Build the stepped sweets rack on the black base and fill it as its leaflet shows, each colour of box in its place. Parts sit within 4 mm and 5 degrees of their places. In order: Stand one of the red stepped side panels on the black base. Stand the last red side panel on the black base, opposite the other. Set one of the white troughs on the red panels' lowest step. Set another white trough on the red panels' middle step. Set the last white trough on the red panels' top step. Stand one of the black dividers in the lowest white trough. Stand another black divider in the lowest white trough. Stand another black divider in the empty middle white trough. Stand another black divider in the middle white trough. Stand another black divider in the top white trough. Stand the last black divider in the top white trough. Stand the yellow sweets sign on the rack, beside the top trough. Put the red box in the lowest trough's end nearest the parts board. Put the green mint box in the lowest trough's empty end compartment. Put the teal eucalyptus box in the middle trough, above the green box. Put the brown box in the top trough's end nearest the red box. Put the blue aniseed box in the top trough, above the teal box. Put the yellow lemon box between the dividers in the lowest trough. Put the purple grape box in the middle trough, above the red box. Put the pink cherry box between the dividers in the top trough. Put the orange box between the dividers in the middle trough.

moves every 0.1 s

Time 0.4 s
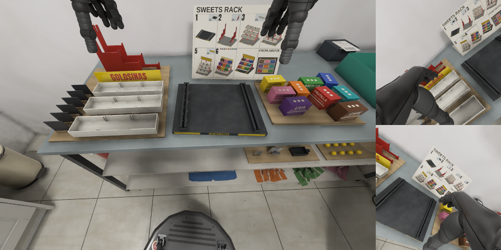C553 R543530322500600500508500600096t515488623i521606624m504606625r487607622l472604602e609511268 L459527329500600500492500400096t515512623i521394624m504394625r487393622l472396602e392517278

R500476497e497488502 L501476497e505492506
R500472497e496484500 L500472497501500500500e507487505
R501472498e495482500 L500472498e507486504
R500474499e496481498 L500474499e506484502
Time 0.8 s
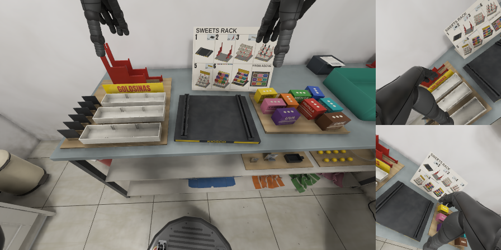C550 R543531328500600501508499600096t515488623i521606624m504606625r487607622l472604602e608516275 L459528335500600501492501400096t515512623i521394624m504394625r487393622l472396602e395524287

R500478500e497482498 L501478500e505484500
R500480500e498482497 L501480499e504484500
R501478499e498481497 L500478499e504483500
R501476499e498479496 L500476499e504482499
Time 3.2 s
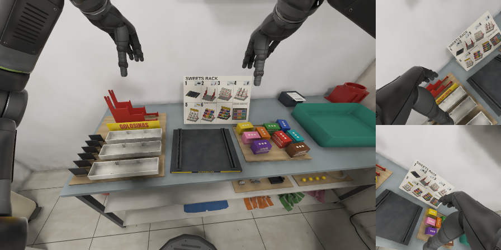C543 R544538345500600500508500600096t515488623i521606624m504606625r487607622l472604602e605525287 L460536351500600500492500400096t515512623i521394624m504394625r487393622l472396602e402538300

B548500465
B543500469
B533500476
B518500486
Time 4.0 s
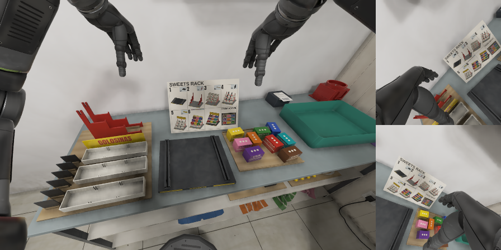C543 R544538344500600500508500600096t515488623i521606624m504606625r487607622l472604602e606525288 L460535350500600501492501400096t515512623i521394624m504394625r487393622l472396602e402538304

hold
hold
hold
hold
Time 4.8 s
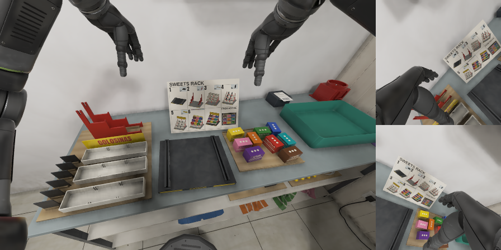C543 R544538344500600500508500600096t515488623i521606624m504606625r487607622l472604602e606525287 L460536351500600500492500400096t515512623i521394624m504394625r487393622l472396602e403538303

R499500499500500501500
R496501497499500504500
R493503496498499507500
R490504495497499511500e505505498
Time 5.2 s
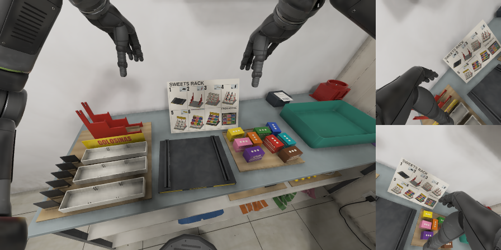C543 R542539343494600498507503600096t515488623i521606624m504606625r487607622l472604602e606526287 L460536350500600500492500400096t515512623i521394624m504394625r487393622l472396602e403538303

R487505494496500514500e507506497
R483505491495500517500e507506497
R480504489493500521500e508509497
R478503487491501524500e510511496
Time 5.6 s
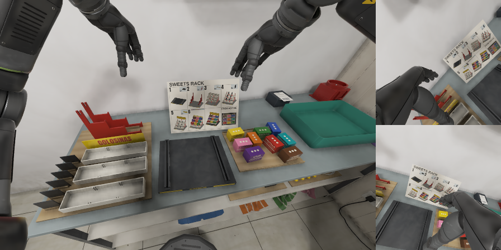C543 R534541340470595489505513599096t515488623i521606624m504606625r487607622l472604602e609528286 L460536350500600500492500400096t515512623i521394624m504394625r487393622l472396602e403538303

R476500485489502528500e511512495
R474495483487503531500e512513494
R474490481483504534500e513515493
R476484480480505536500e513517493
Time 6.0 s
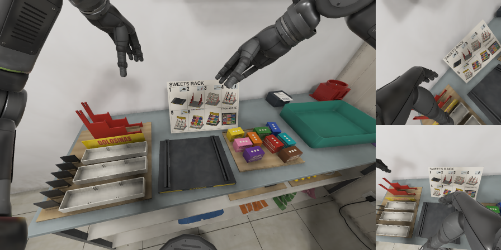C543 R522539333433570475500534594096t515488623i521606624m504606625r487607622l472604602e613533284 L460536350500600500492500400096t515512623i521394624m504394625r487393622l472396602e403538303

R479477480477506538500e514517491
R483470481474508540500e515517489
R490463484470509542500e517519486
R497458488466509544500e516520486
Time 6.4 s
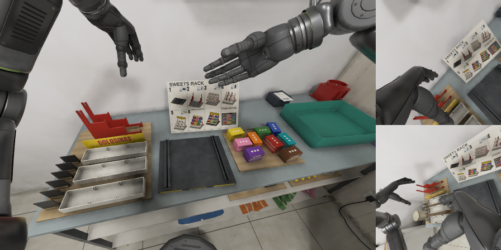C543 R515524325406513468483562576096t515488623i521606624m504606625r487607622l472604602e619540280 L460536350500600500492500400096t515512623i521394624m504394625r487393622l472396602e403538303

R506454494461510545500e516519484
R516453501458510545500e516518483
R526454509454510546500e515519482
R537458517451510547500e515519480
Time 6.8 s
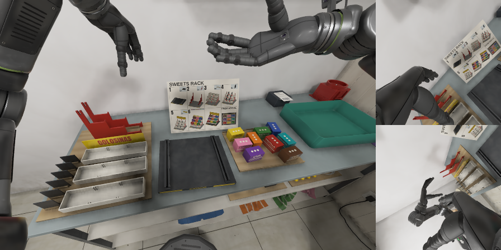C543 R523504328417445494447576538096t515488623i521606624m504606625r487607622l472604602e625547273 L460536350500600500492500400096t515512623i521394624m504394625r487393622l472396602e403538303

R546467525449509547500e514518479
R555477530448508548500e514517477
R560488532448508548500e514513474
R563497528449507547500e514509471
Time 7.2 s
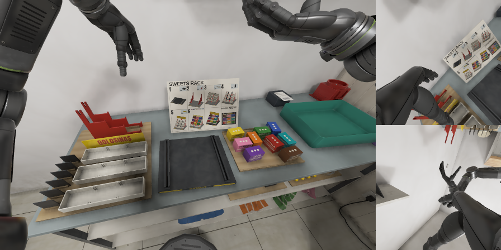C543 R546495343465423554409542501096t515488623i521606624m504606625r487607622l472604602e631553264 L460535351500600500492500400096t515512623i521394624m504394625r487393622l472396602e403538303

R563501519453508546500
R560506507458508543500
R555506494463509539500
R551510484466510536500e511493457
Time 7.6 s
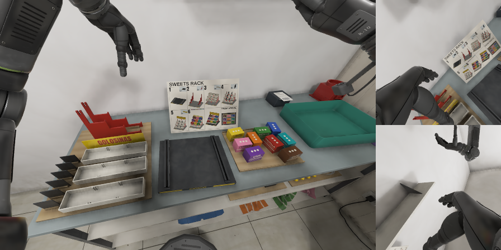C543 R571499347509459591401486504096t515488623i521606624m504606625r487607622l472604602e636553251 L460536351500600500492500400096t515512623i521394624m504394625r487393622l472396602e402538303

R548515475467511533500e509495454
R545524468468512531500e506498450
R544533461468514530500
R545542455468516529500
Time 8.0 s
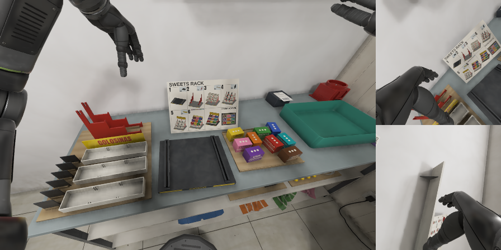C543 R591512335533511594418455534096t515488623i521606624m504606625r487607622l472604602e640552231 L460536351500600500492500400096t515512623i521394624m504394625r487393622l472396602e402538303

R547550453469518528500e497504440
R548555453471520527500e492509443
R549557453473523526500e489511446
R547556452475523525500e485510449
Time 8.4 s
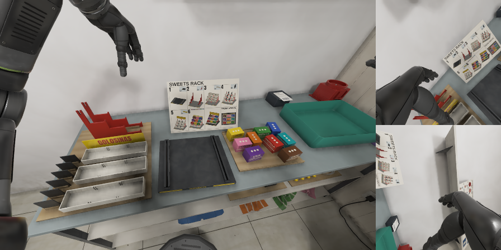C543 R611536315543558569451451572096t515488623i521606624m504606625r487607622l472604602e637555207 L460535351500600500492500400096t515512623i521394624m504394625r487393622l472396602e402538304

R541553452478523523500e483509453
R534550450480522522500e481510458
R526546450482521522500e480511461
R520543449483520522500e478509463
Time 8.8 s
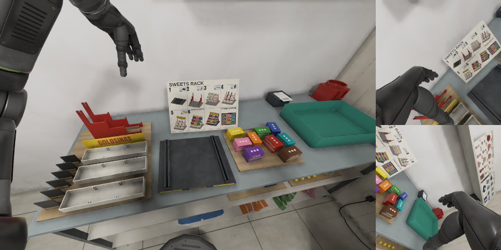C543 R624557295536585538489463592096t515488623i521606624m504606625r487607622l472604602e630559189 L460535351500600500492500400096t515512623i521394624m504394625r487393622l472396602e402538304

R513539451485519520500e478509467
R507534455487517518500e479508472
R503530459488515517500e480508475
R499526463489513515500e481506479
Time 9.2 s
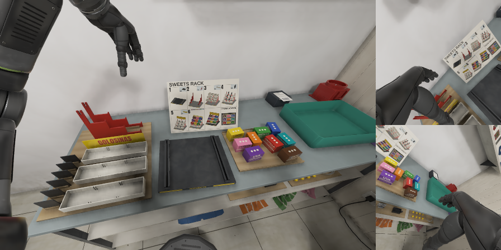C543 R627571276519597515517481597096t515488623i521606624m504606625r487607622l472604602e621563177 L460535351500600500492500400096t515512623i521394624m504394625r487393622l472396602e402538304

R497522467490512514500e483506481
R495519472492511512500e484504484
R495515477493509510500e487504487
R495512482495507508500e489504491
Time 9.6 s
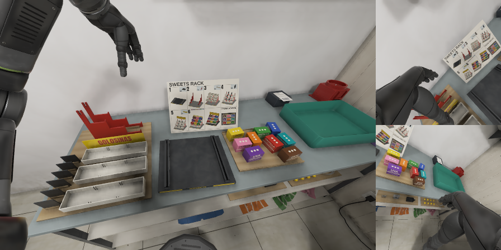C543 R625579264505600503533495594096t515488623i521606624m504606625r487607622l472604602e614565170 L460535351500600500492500400096t515512623i521394624m504394625r487393622l472396602e402538304

R496508487496505506500
R497505491497503504500
R498502496
R499500499499501501500
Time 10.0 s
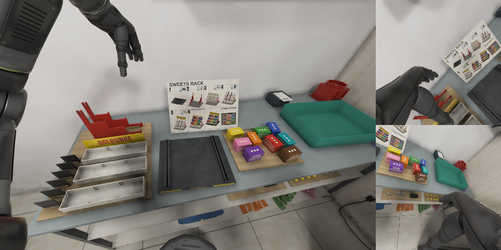C543 R624581261500600500537500593096t515488623i521606624m504606625r487607622l472604602e612566167 L460535351500600500492500400096t515512623i521394624m504394625r487393622l472396602e402538304

R499500501
R499499501500500500500
hold
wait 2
Li501500500m501500500r500516501l500505502
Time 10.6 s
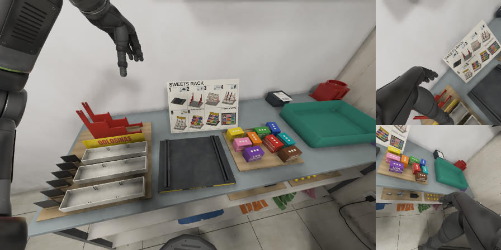C543 R624581260500600500537500593096t515488623i521606624m504606625r487607622l472604602e611566167 L460535351500600500492500400096t515512623i521394624m504394625r487393622l472396602e402538304

Li502500500r500543492l502529507
Li502500500m502500500r502562465l506558491
Lr503547448l507558463
Ll505532455
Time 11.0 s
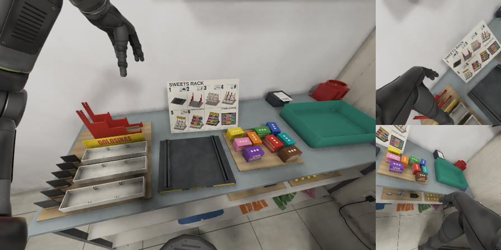C543 R624581260500600500537500593096t515488623i521606624m504606625r487607622l472604602e611566167 L460535351500600500492500400096t515512623i523394624m506394625r489457589l478455593e402538304

Ll501507470
Ll500499487
Lt500499500i501505501m500502500r500500496
L492506505500499500500t500493501i501510501m500507500e491500494
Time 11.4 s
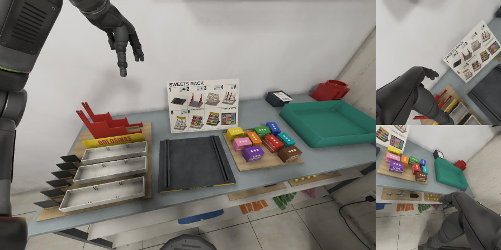C543 R624581260500600500537500593096t515488623i521606624m504606625r487607622l472604602e611566167 L460535351500600500492500400096t515512623i523396625m506394625r490460569l479461561e402538304

L482514509500498500500t500489501i500514501m500512500e480499486
L470525513500497500500t500485501i500512500m500512500e470504479
L462534516500496500500t500487500i500511500m500512500e469515479
L458541518500496500500t500488500i500511500m500512500e472523481
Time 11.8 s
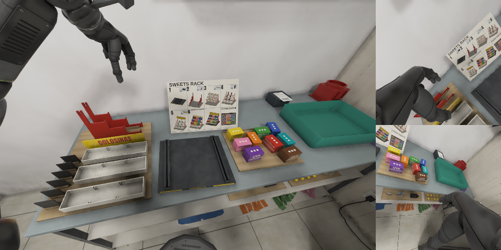C543 R624581260500600500537500593096t515488623i521606624m504606625r487607622l472604602e611566167 L450544355500600500496500400071t515496624i524412625m506409625r490460567l479461560e393540297

R499499502 L459542519500496500500t500487500i500512500m500512500e473525480
L460541519500495500500t500487500i500511500m500512500e477522480
L460541519500495500500t500489500i500512500m500512500
L459541518500495500500t500491500i500513500m500512500
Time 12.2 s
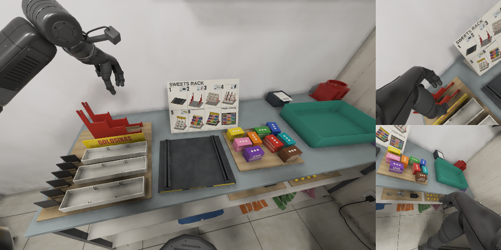C543 R624581260500600500537500593096t515488623i521606624m504606625r487607622l472604602e612566167 L434560361500600500503500400041t515481624i524427626m506424625r490460567l479461560e384549289

L460541518500496500500t500491500i500506500m500512500
L460541518500495500500t500491500i500505500m500505500
L459542519500495500500t500497500m500505500
L459541519500495500500t500496500
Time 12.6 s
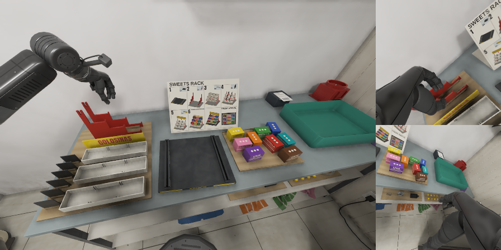C543 R624581260500600500537500593096t515488623i521606624m504606625r487607622l472604602e612566167 L419577368500600500509500400022t515472625i524435626m506434625r490460567l479461560e379556283

L460541519500496500500t500494499i499504499m500505499r500499499l500499499
L460541518501495500500t500499500i500501500m500501500
L460541518501495500500t500499500
L461541518500495500500t500501500
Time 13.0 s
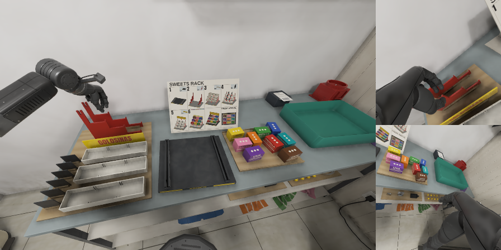C543 R624581260500600500537500593096t515488623i521606624m504606625r487607622l472604602e612566167 L403593375500600500515500401017t515469624i524437626m506437625r490460566l479460559e377561279

L461540518500496501500
L470536515500497501500
L480530510501498500500
L492519505501499500500
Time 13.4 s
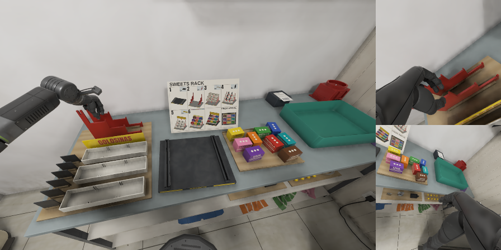C543 R624581260500600500537500593096t515488623i521606624m504606625r487607622l472604602e612566167 L390607380500600499519499402017t515469624i524437626m506437625r490459566l479460559e378565280

L497508502
hold
hold
L501500501
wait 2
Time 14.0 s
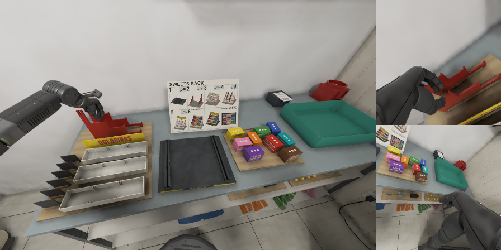C543 R624581260500600500537500593096t515488623i521606624m504606625r487607622l472604602e612566167 L389610380500600500520500402017t515469624i524437626m506437625r490459566l479460559e378566279

L501500502
hold
hold
L501500502
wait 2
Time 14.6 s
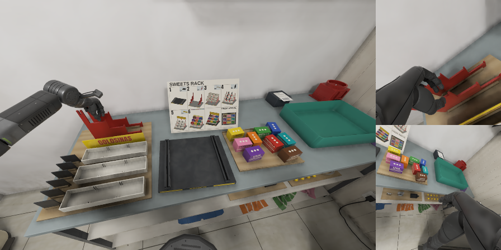C543 R624581260500600500537500593096t515488623i521606624m504606625r487607622l472604602e612566167 L389610381500600500520500402017t515469624i524437626m506437625r490459566l479460559e378566280

L501509501500499500500
L501518502
L501526502499499500500
L500527502
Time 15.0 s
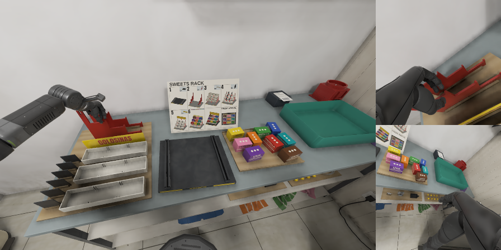C543 R624581260500600500537500593096t515488623i521606624m504606625r487607622l472604602e612566167 L390615381500600500521500402017t515469624i524437626m506437625r490459566l479460559e378568280

L500527501
L501522501
L501514500
hold
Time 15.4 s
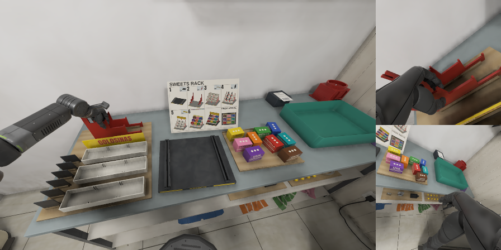C543 R624581260500600500537500593096t515488623i521606624m504606625r487607622l472604602e612566167 L390624381500600499521499402017t515469624i524437626m506437625r490459566l479460559e379571280

L500501501
hold
hold
Lt502484498i497513496m498512495
hold
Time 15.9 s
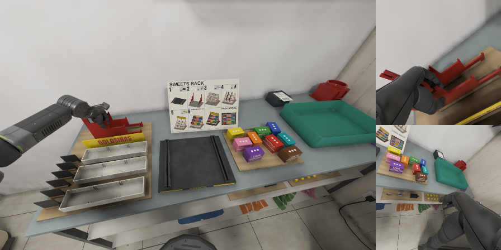C543 R624581260500600500537500593096t515488623i521606624m504606625r487607622l472604602e612566167 L390625381500600500521500402012t516466624i523440625m505440625r490459566l479460559e379571280

Li498512496m499512495
Lt502486496i499512494m501511494
Lt503478492i499513494m501512493
Lt503472488
